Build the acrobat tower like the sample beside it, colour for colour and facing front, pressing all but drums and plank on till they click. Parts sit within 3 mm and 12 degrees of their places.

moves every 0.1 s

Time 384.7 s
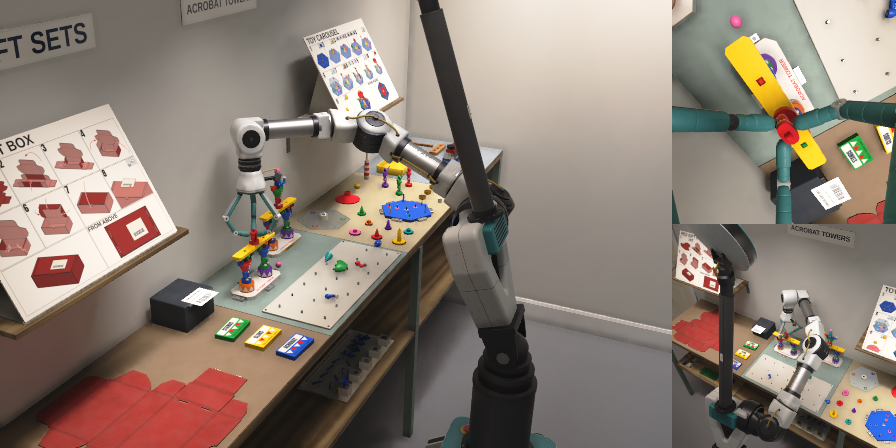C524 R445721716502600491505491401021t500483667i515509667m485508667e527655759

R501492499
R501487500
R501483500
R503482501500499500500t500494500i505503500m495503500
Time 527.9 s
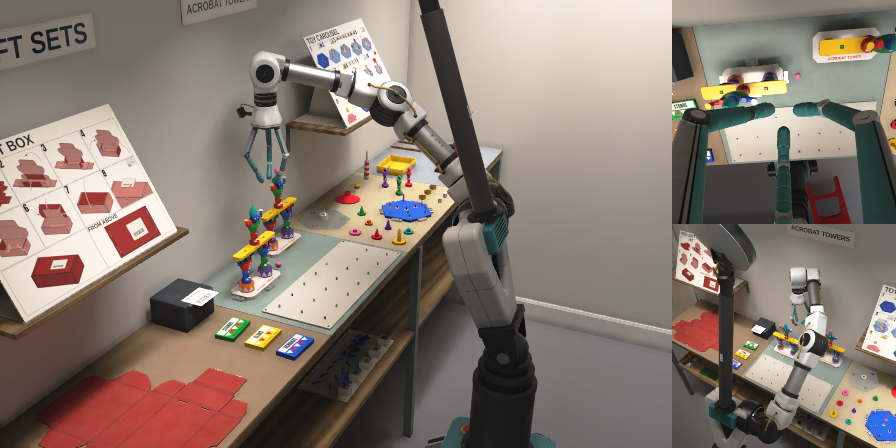C524 R456683737500600500588500547024t500481700i516510699m484509700e540635758

R511567518500514500500
R508570514500511500500e508519533
R506572510500508500500e504521528
R505572507500506500500e501521523
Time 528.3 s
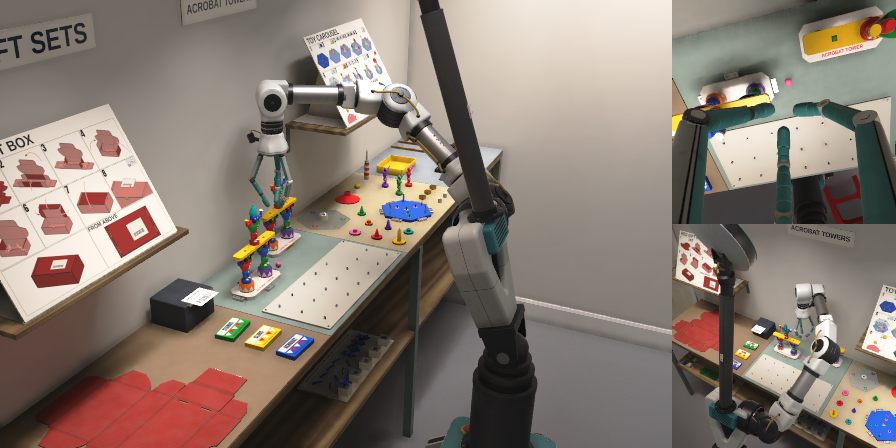C524 R458704743500600500594500535024t500481700i516510699m484509700e544640769

R504572505500505500500
R504572503
R503569502500503500500
R502563500e491532517
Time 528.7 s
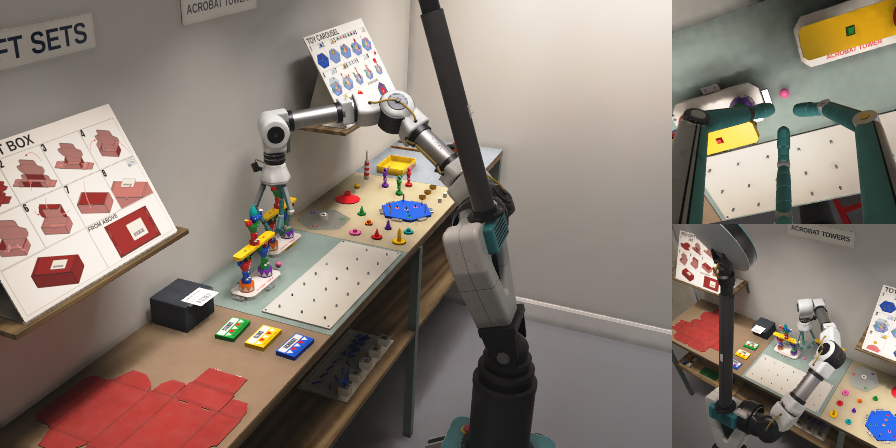C524 R459727744500600500595500530024t500481700i516510699m484509700e543647775

R501552499
R501541499
R501527499e495520508
R501515499
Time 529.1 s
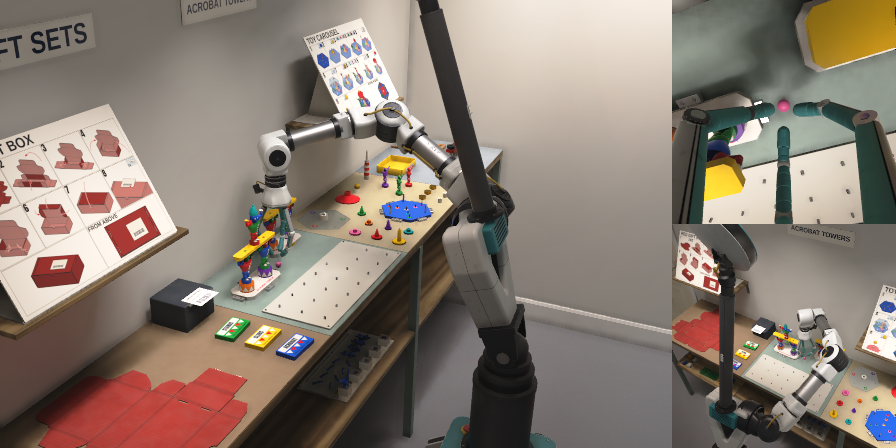C524 R459741745500600500596500530024t500481700i516510699m484509700e541654778

hold
hold
hold
hold
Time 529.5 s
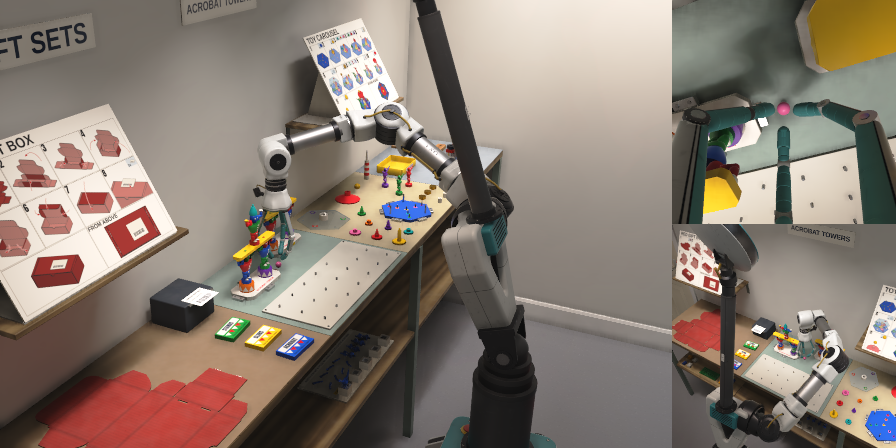C524 R459743745500600500596500530024t500481700i516510699m484509700e541655779

hold
hold
R502507498501500502500
R502515497502500503500
R502521498503500503500
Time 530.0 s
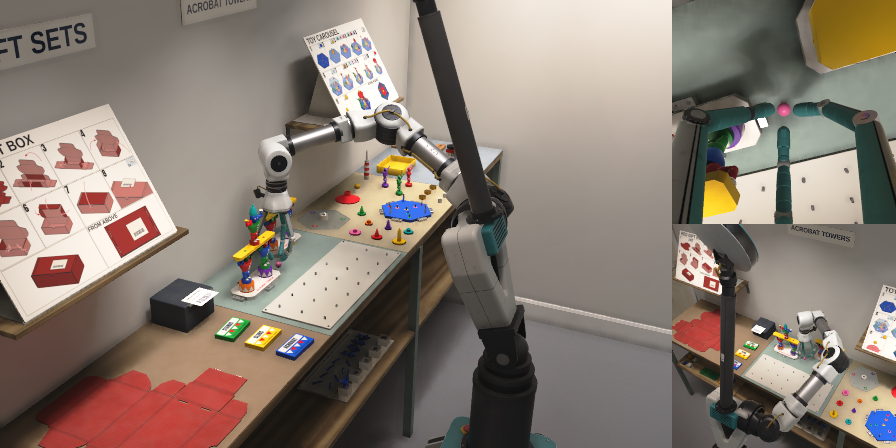C524 R459745744499600500595501530024t500481700i516510699m484509700e541656779

R501521498
R501515498
hold
R501502499500500501500
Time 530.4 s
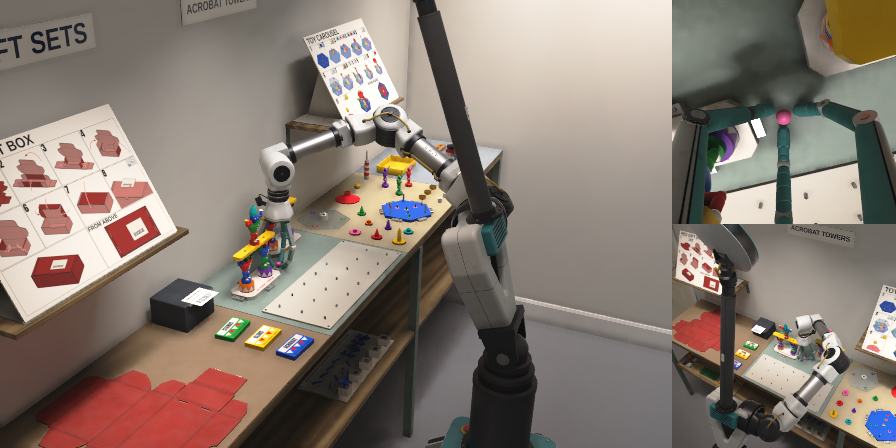C524 R459750744497600502595502530024t500481700i516510699m484509700e541657780

Rt500503500i498498500m503499500
Rt500505500i496497500m505498500
Rt500505500
Rt500505500i496498500m505497500
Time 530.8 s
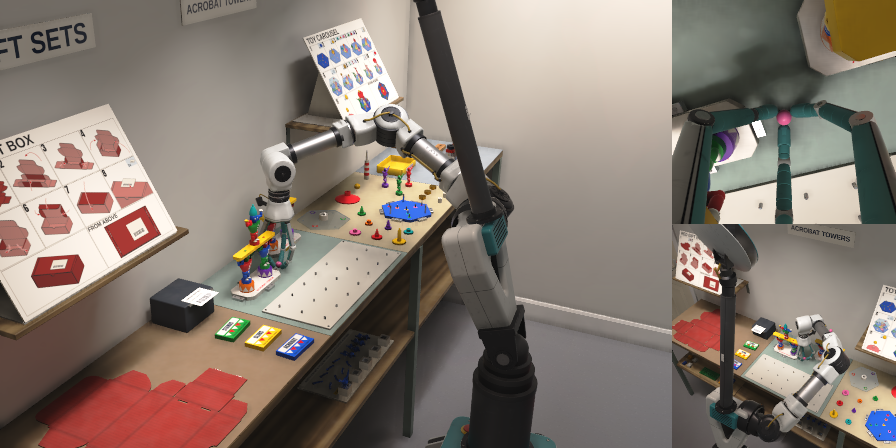C524 R460750744497600502595502530016t500486700i513507699m487507700e541657780

Rt500501500i500499500m504497500
Rt500503499i497498499m503498499
Rt500507497i491495496m508495496
Rt500508497i490495496m508495496
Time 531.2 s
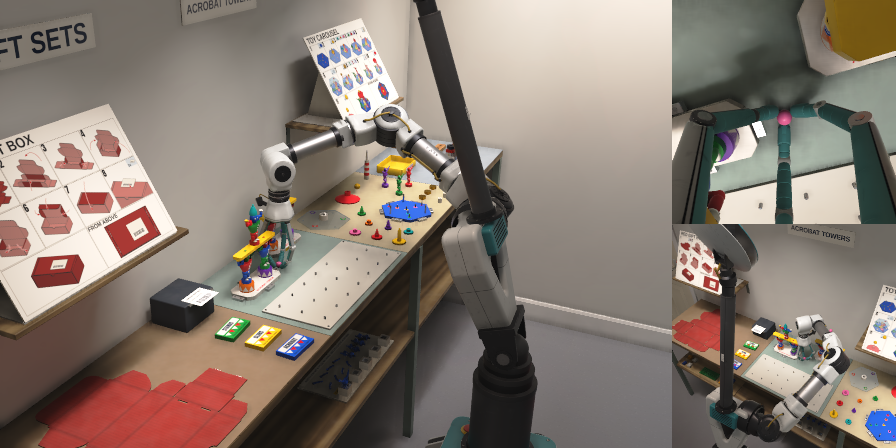C524 R459750744497600502595502530014t500487699i512507699m489507699e541657780

Rm508495497
Rt500506498i492494497
hold
Rm508496498
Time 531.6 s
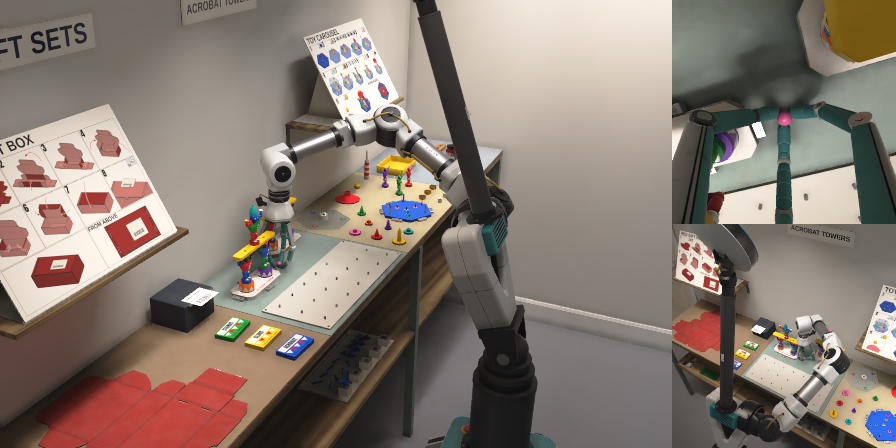C524 R460751744497600502595502530013t500487699i511507699m489506699e541657780

hold
hold
R500495499
R500491499
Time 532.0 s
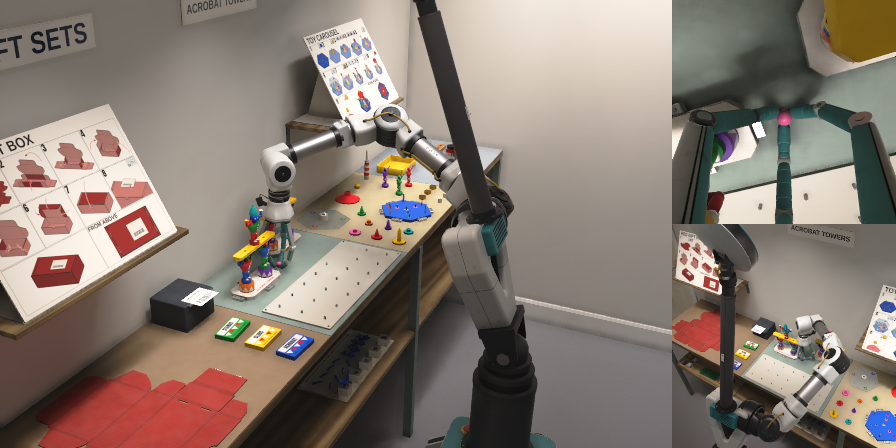C524 R460750744497600502595502530013t500487699i511507699m489507699e541657780

R500482499
R500474498
R500462498
R500450498500501500500
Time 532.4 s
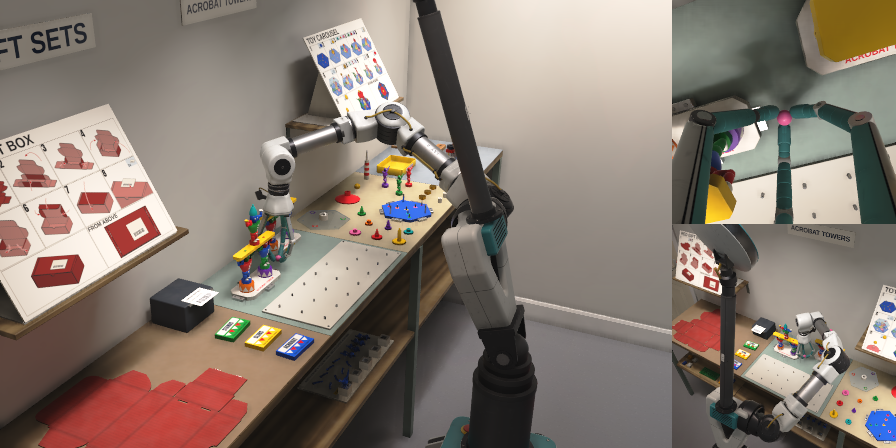C524 R459744744497600502595503530013t500487699i511507699m489507699e542655780

R500438497e506479491
R500429496500502500500e505474486
R499424494500503500500
R498423492500505499500i493493497m508496497
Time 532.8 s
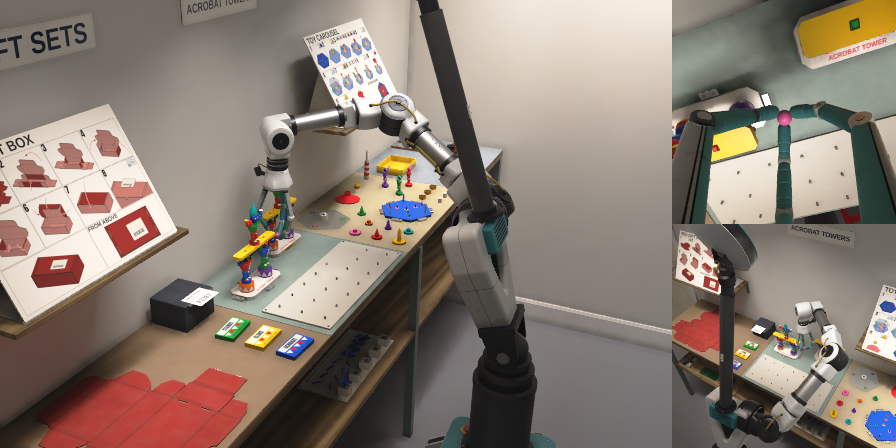C524 R459724744496600502596503528013t500487699i511507699m489507699e545647776

R496423490500506499500
R495423489500508499500
R494422486500510500500
R493423482500513500500e489479461
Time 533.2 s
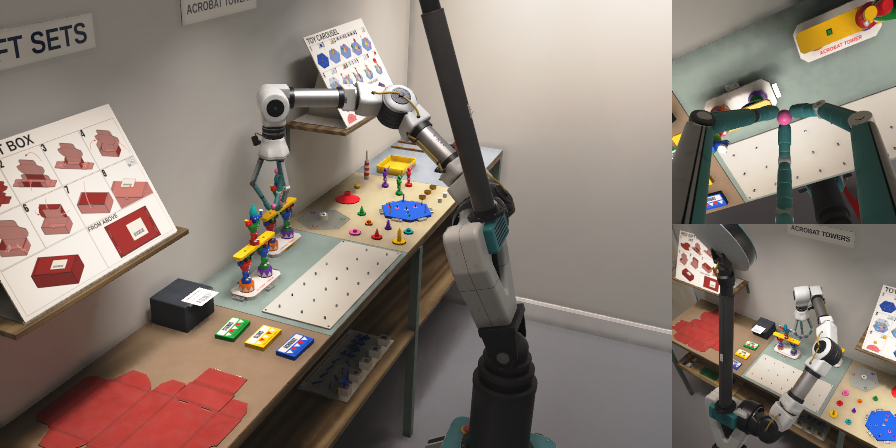C524 R457701741497600502598502521013t500487699i512506699m490507699e544640769

R490427477500517500500
R488433472499520500500
R486444467499523500500i492495497
R485455465499525499500
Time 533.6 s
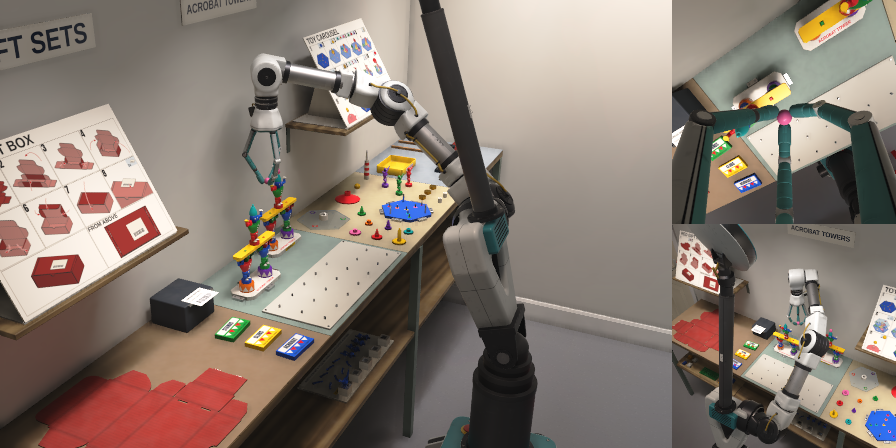C524 R454681734498600501600502501013t500487699i512506699m490507699e539634754

R484468465499526499500
R483478464499526499500
R483492465500526499500
R484505466500526500500
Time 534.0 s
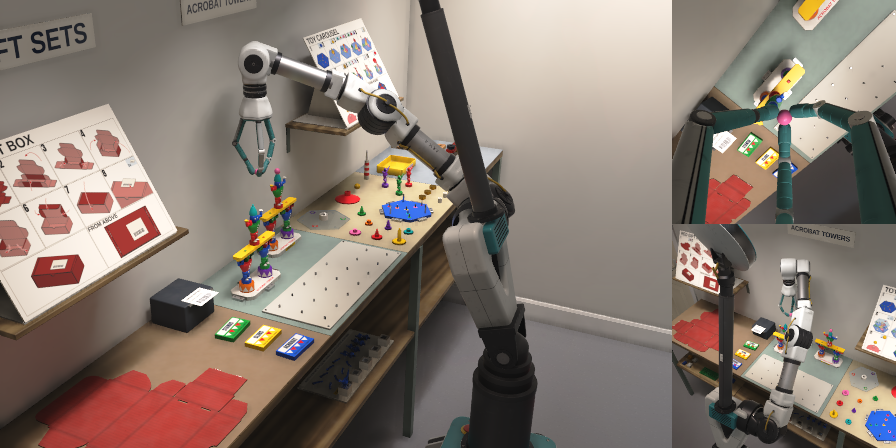C524 R448672724499600500597501474013t500487699i512507699m490507699e530637738

R487522471500522500500i491495497m507495497
R490535478500517500500
R495539486
R498534492499505500500
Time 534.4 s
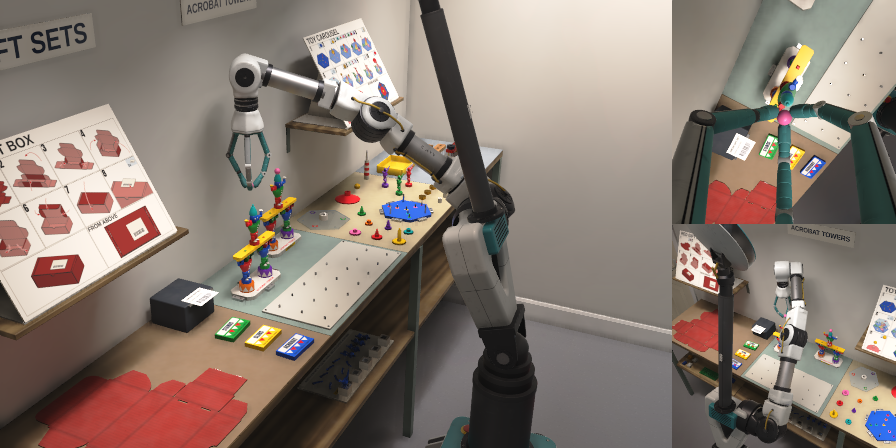C524 R444681716500600501589500455013t500487699i512507699m489506699e527640736

R500522495
hold
hold
hold
